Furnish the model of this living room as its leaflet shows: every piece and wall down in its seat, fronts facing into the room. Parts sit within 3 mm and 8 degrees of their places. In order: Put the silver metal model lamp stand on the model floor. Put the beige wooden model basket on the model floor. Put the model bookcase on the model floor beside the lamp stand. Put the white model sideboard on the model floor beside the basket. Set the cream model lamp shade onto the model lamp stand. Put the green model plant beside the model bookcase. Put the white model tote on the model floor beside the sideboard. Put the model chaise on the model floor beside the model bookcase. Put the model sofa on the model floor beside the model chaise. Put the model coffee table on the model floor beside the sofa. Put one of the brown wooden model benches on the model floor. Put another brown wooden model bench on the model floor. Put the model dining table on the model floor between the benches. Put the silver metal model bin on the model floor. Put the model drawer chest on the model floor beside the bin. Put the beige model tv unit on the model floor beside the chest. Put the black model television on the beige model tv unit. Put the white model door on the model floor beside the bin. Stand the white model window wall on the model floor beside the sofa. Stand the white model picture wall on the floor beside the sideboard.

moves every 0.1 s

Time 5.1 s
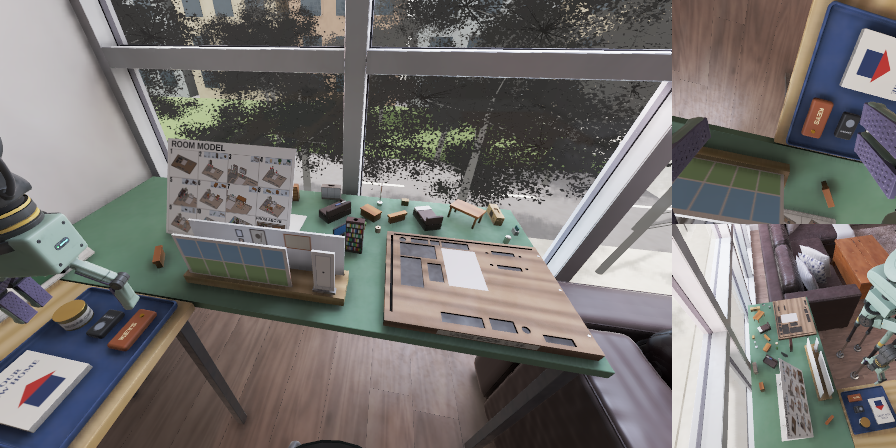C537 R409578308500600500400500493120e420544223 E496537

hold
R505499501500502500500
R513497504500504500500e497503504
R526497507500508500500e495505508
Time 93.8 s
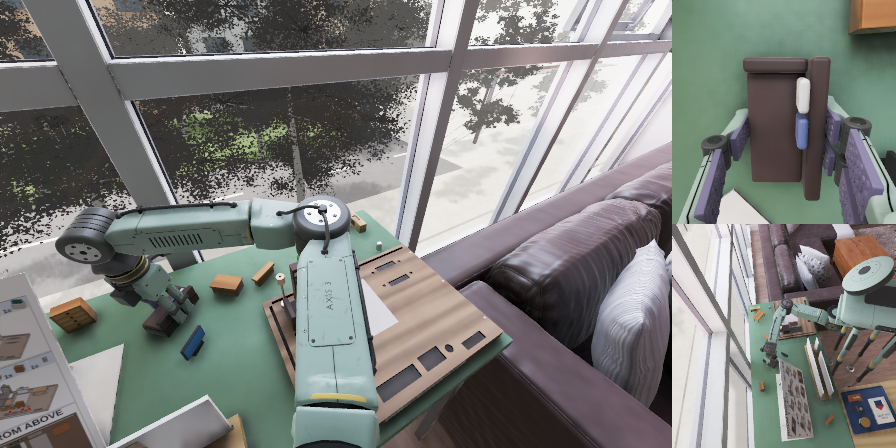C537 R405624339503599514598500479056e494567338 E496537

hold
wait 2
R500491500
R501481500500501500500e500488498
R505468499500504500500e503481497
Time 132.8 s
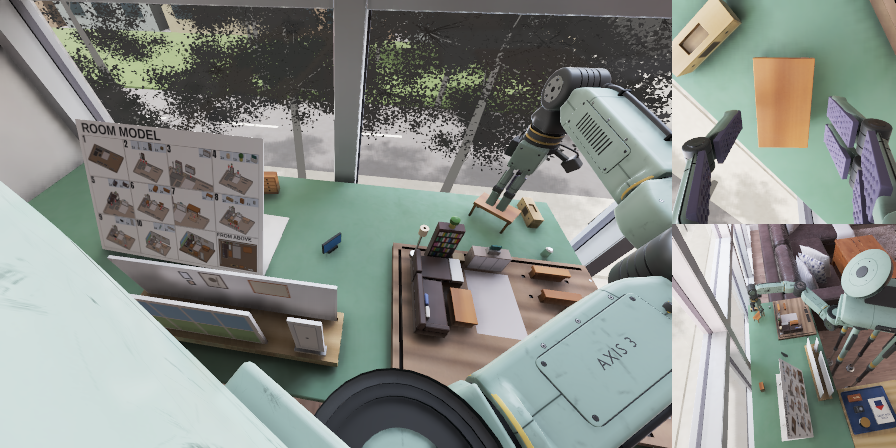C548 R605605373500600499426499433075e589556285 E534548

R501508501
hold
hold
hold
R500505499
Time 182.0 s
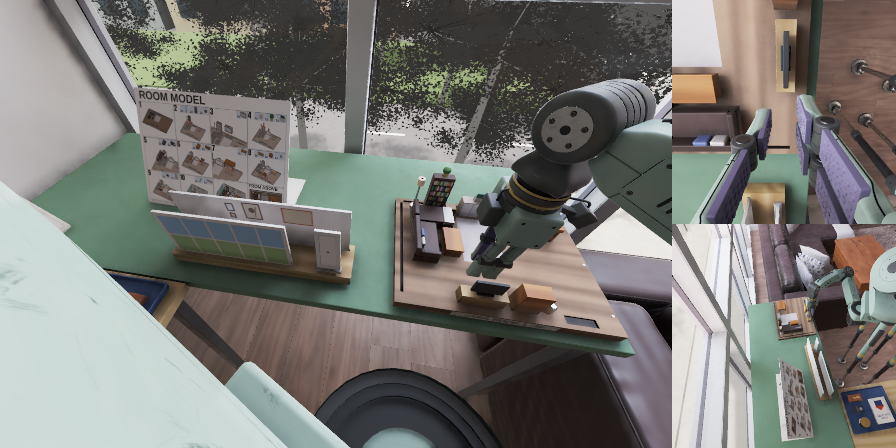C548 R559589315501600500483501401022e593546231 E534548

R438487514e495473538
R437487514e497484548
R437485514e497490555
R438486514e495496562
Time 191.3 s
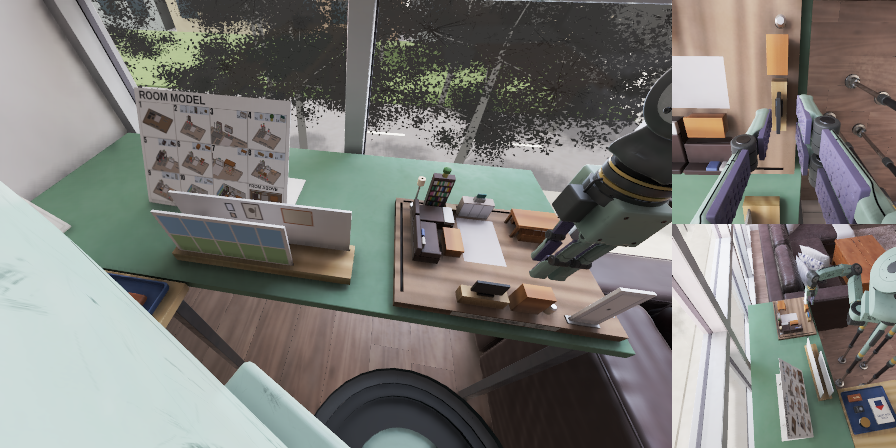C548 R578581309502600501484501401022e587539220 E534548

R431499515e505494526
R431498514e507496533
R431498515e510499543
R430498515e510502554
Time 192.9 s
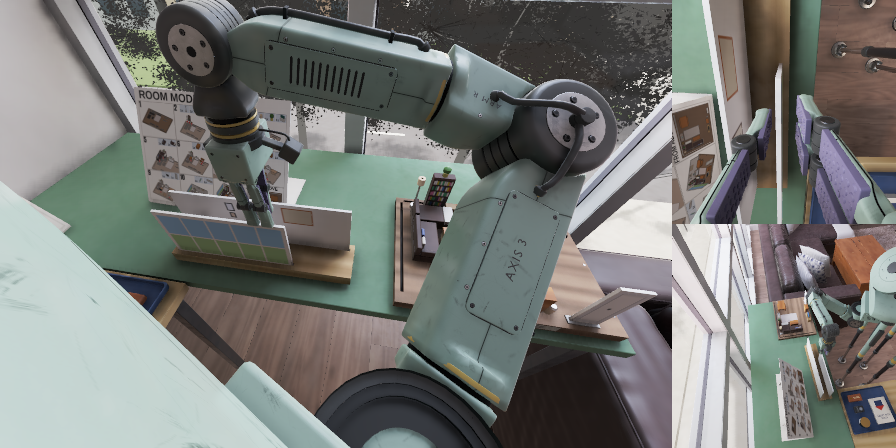C548 R465578332502600500484500401022e554536316 E534548

R443500513
R449500512501500502500
R459501509e462510519
R468503508e469514517
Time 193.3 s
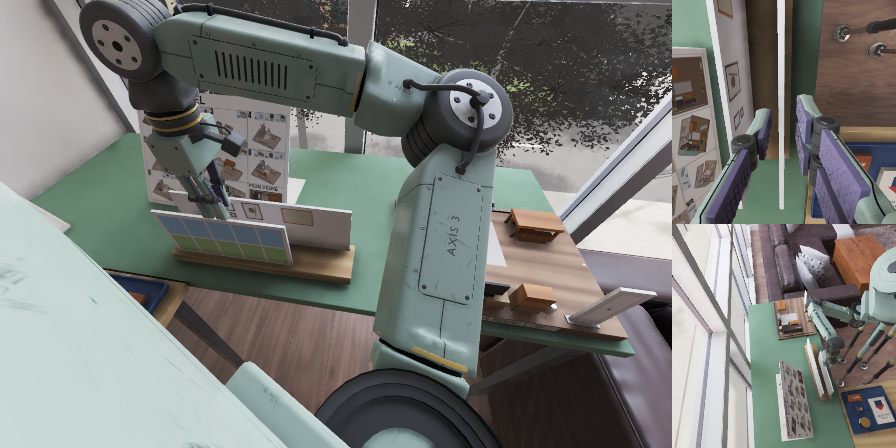C548 R445578336501600500484500401022e534536325 E534548

R480508505
R491510503
R498507501
R500503501500500500500
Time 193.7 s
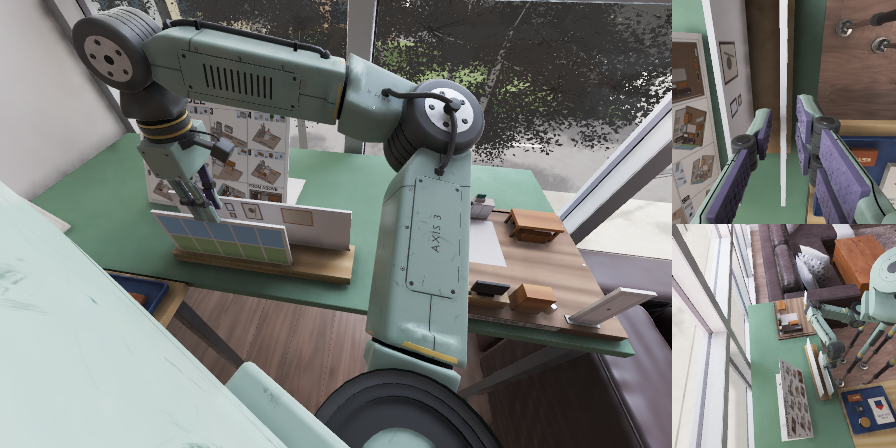C548 R442581337500600500484500401022e529540328 E534548

hold
hold
R500505500
R500510500
R500516500
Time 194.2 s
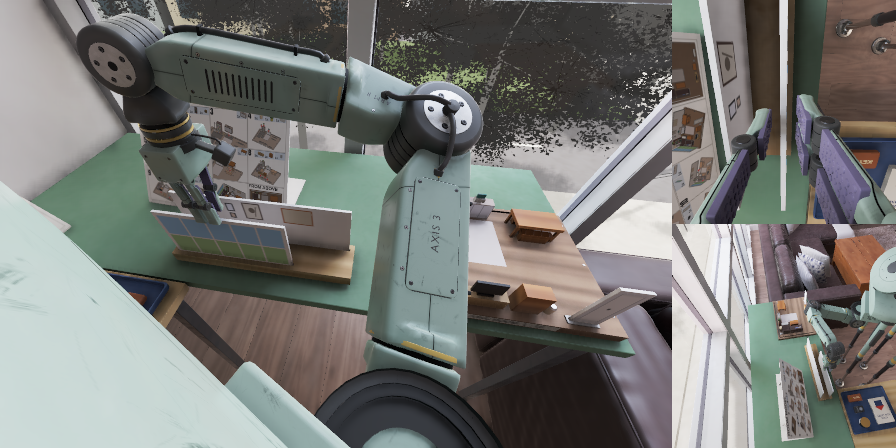C548 R442583337500600500484500401022e529541329 E534548

R500518500
R500518500
R500516500
R500512500
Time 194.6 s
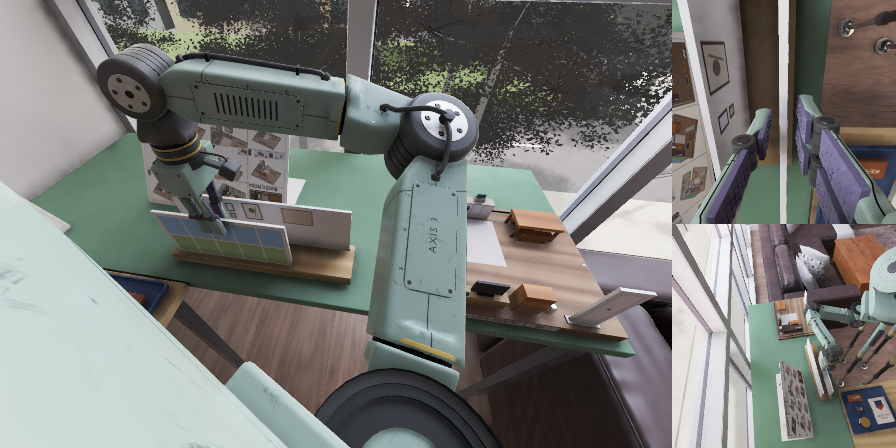C548 R442590337500600500484500401022e530544330 E534548

R500508500
R500504500
hold
hold
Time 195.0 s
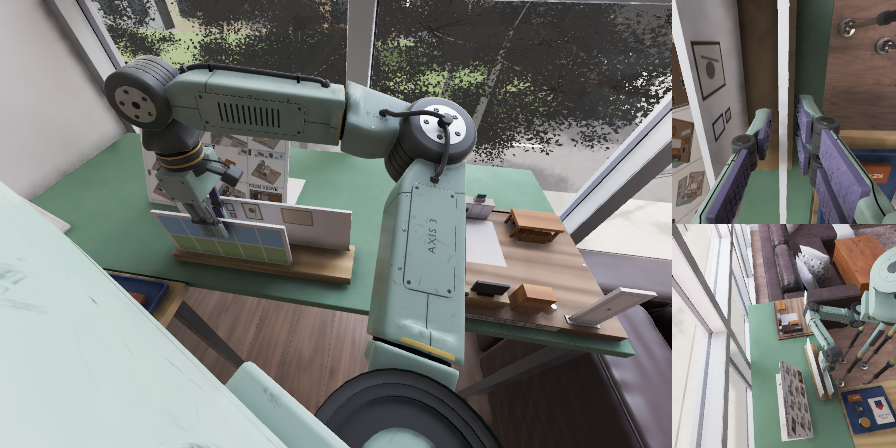C548 R442592337500600500484500401022e530546331 E534548

R500500500500500500478
hold
hold
hold
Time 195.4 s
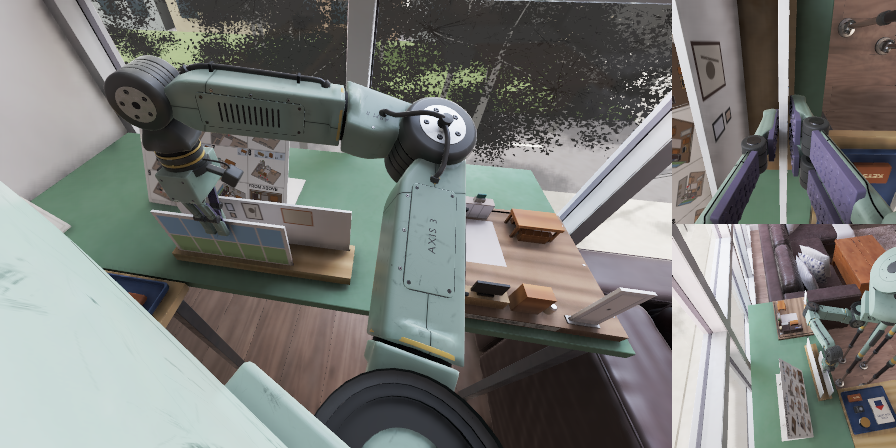C548 R442592337500600500484500401006e530546331 E534548

hold
hold
hold
hold
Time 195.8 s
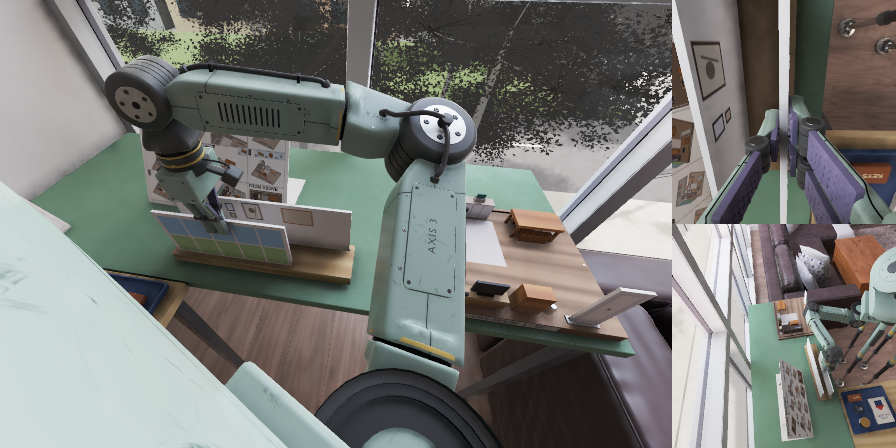C548 R442592337500600500484500401005e530546331 E534548

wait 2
R499491500e500493497
R501482499500499500500e500488495
R508474496500496500500
R519473491500492500500
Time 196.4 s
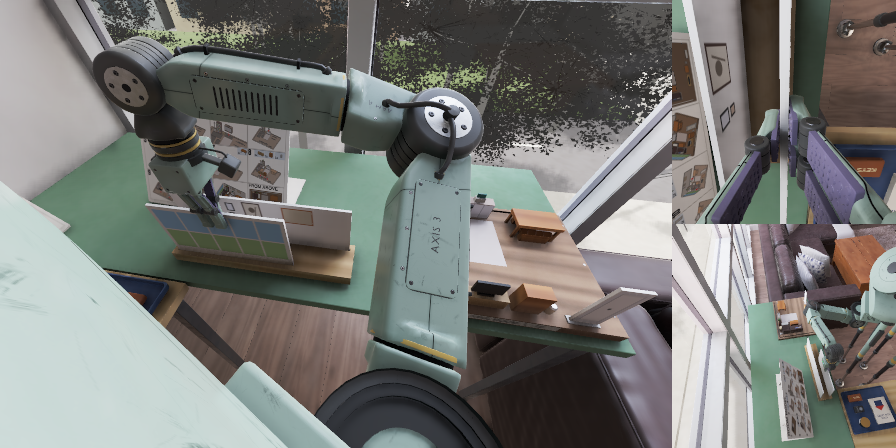C548 R443586337500600500486500401005e531542329 E534548

R536480484500485500500
R551489478500480500500e547510487
R561496478499478500500e555516482
R565499482499478499500e560508471
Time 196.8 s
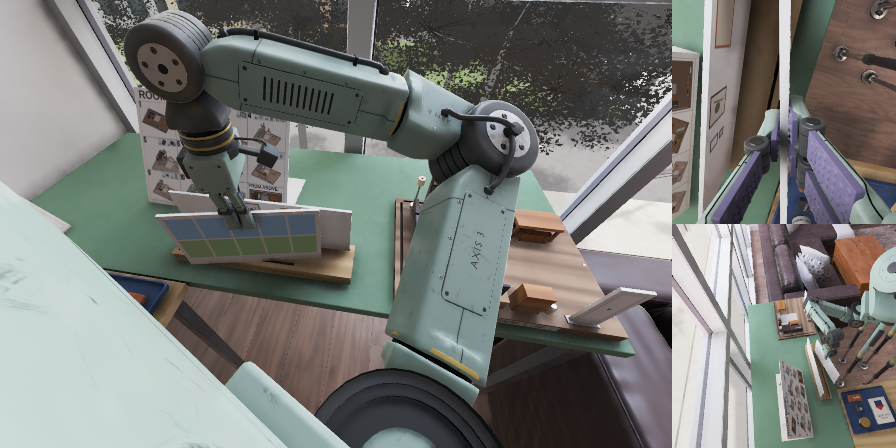C548 R461580329499600501511501401005e548545324 E534548

R566499488499478499500e561499459
R566498494499478499500e558501455
R567498502499477499500e554501450
R565499511499477499500e546500449
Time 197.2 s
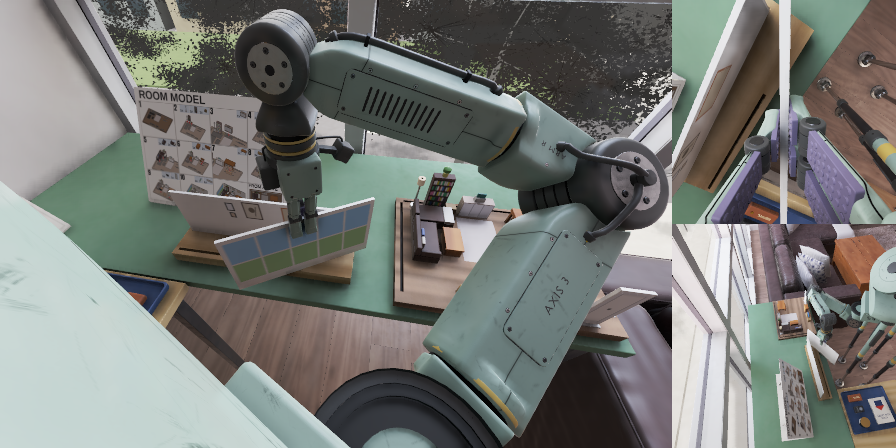C548 R489580326499600500542501409005e573546305 E534548

R562500520499475499500e536500453
R561501527500472500500e527501459
R557501532500471500500e519498467
R555500534500470499500e513495473
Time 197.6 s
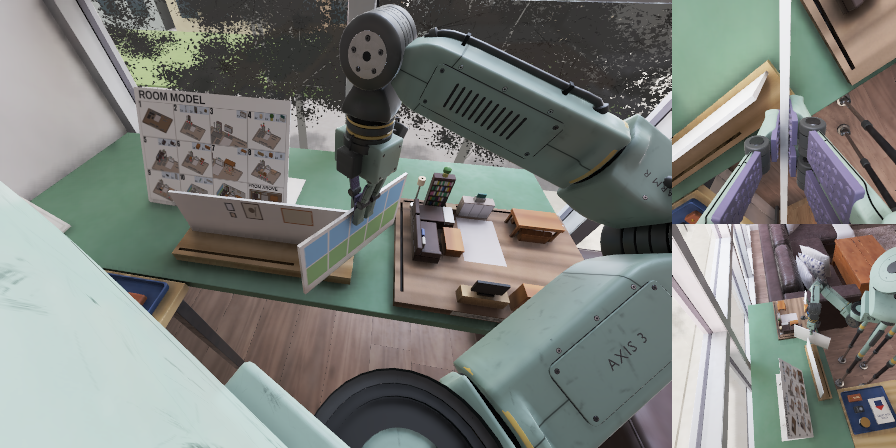C548 R513580336498600499573500431005e585547288 E534548

R551499532500470499500e508497482
R547499528500471499500e506498486
R540499522500475500500e504497489
R533501517501479500500e503500492
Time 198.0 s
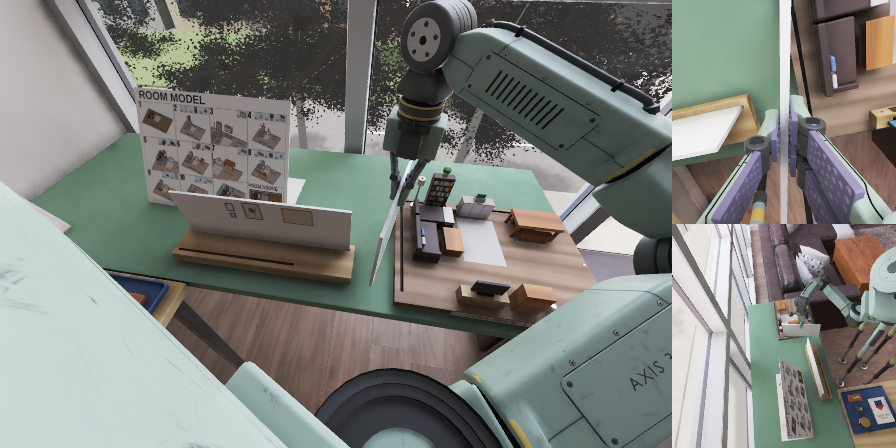C548 R532579347499600497594500465005e587546282 E534548

R526506513501483499500e503500493
R519511509500487499500e502497493
R510513504e502497493
R503512501
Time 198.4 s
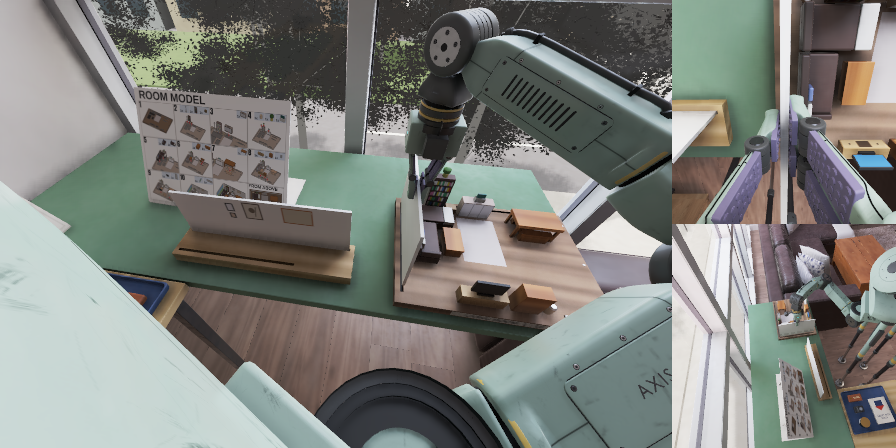C548 R540583351500600497599500483005e588545280 E534548

R500508500
R500504501
hold
R500500500
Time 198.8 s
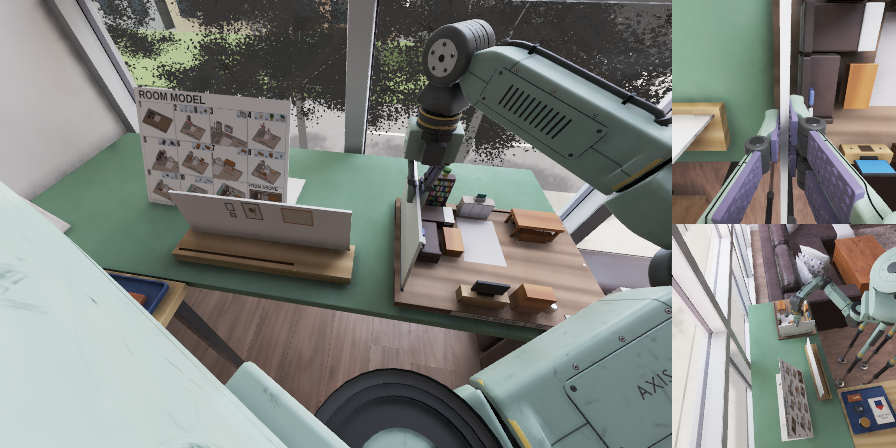C548 R540585351500600498599500483005e589546280 E534548

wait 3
R500501499
R499502498
R499504499
R500505500
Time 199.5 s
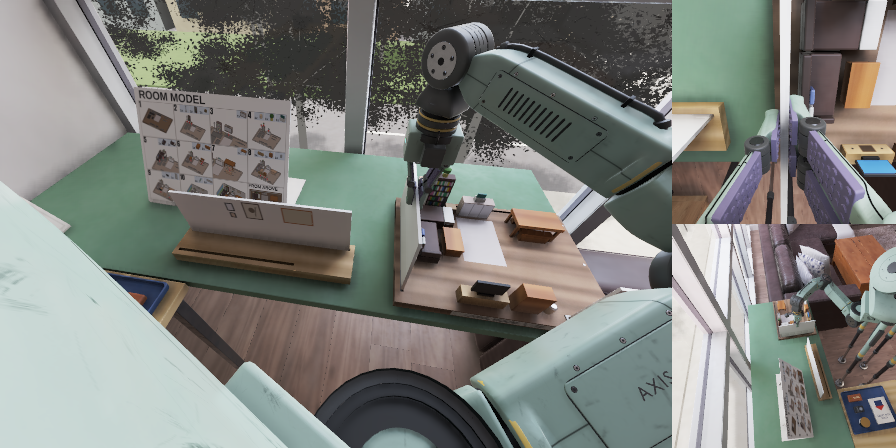C548 R540586351500600498599500483005e589547279 E534548

R501504502
R501502503
R500503502501500500500
R499504500502500500500
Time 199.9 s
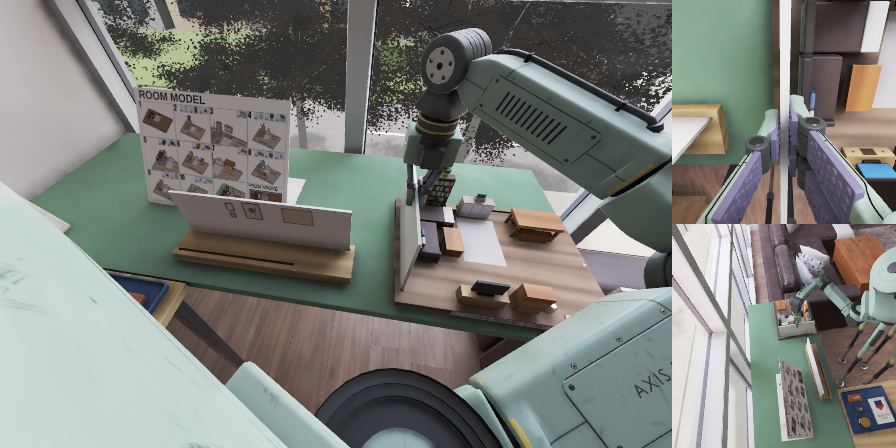C548 R540588352500600497599500483005e589548280 E534548

R500505498
R500505498502500500500
R500505498502500500500
R500505498
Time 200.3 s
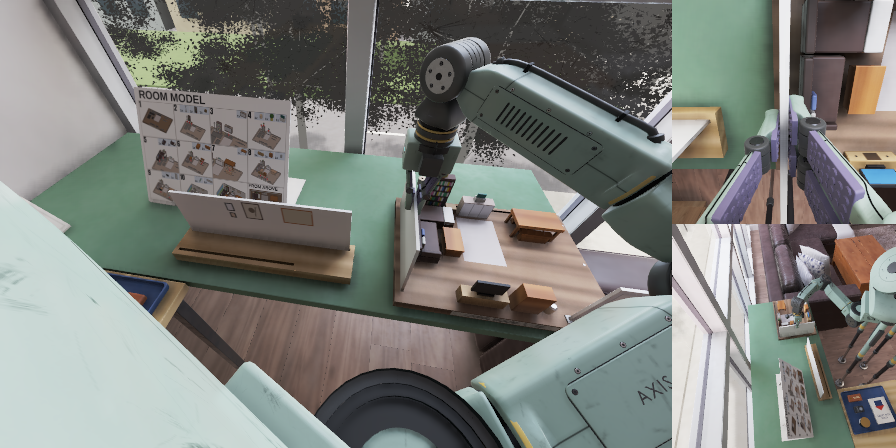C548 R540590351500600500599500483005e590549278 E534548

R500504499
Re500498499
hold
hold
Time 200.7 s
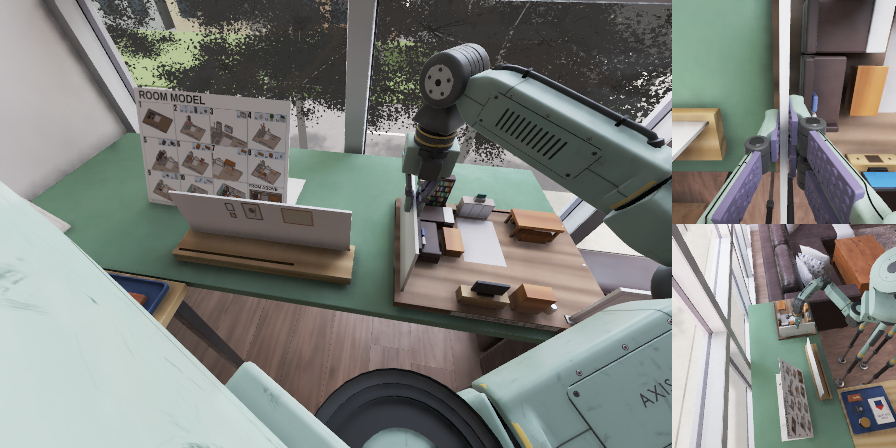C548 R540591350500600501599500483005e591549278 E534548

hold
R500501500500500500510
R500500500500500500503
hold
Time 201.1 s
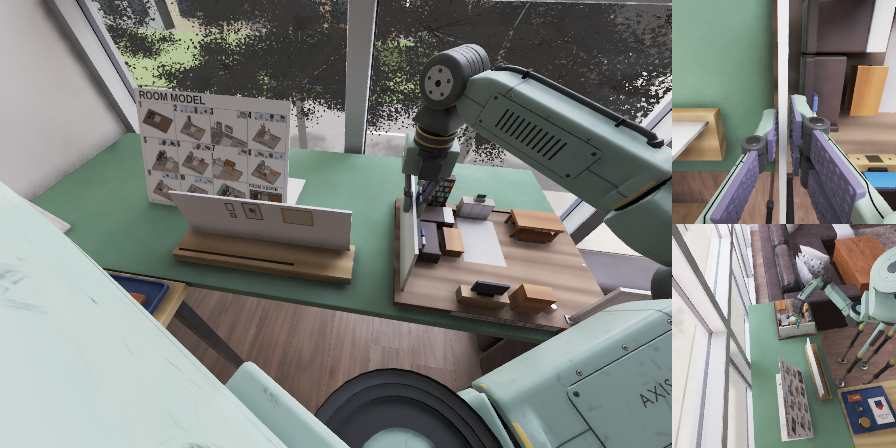C548 R540592350500600501599500483009e591550278 E534548

R500497500
R500493500
R500488500
R500485500
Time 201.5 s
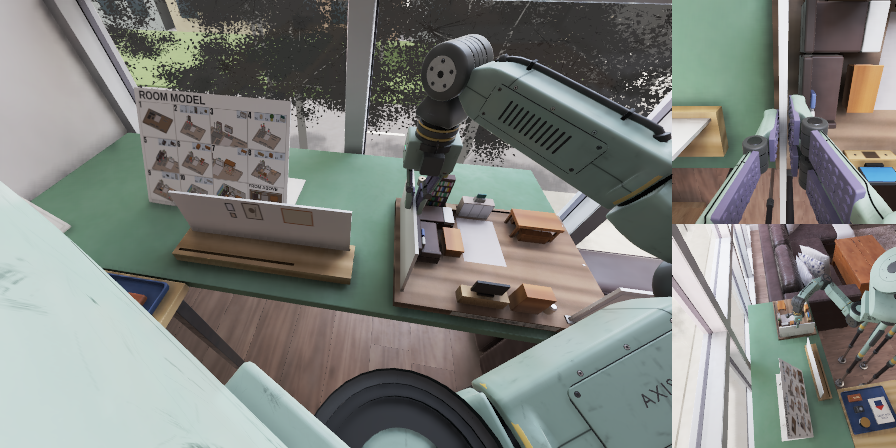C548 R540588350500600501599500483008e590549278 E534548

R499484500
R499485500e496490500
R500486500
R501488500
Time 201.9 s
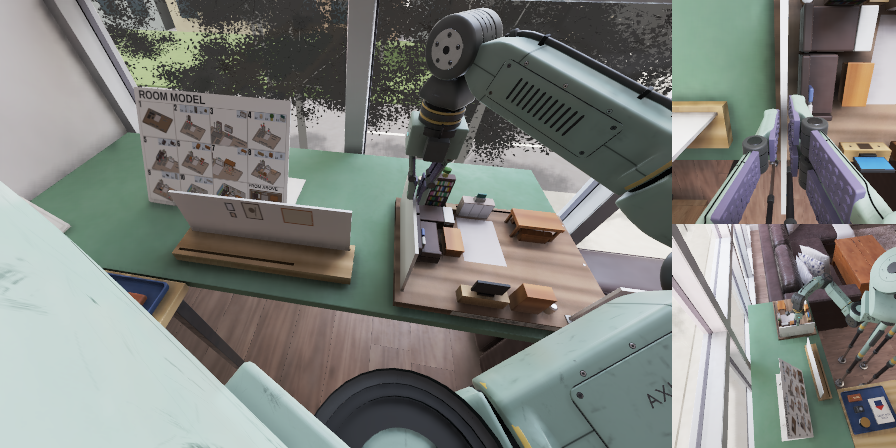C548 R540582350500600501599500483008e589545278 E534548

R500493500
R500497500
hold
hold
